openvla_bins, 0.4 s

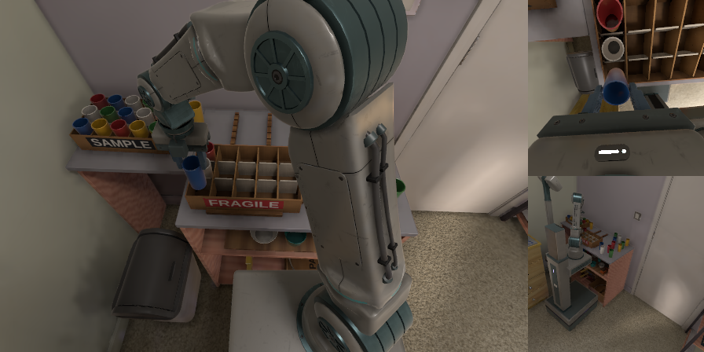R -180 -31 648, 0 58 82, 100 4 -2, 48. Base. Head 0 54. Camera 685, 0 -58 -81

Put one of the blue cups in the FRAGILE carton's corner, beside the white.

127 151 161 128 128 128 98 128 128 128 128 128
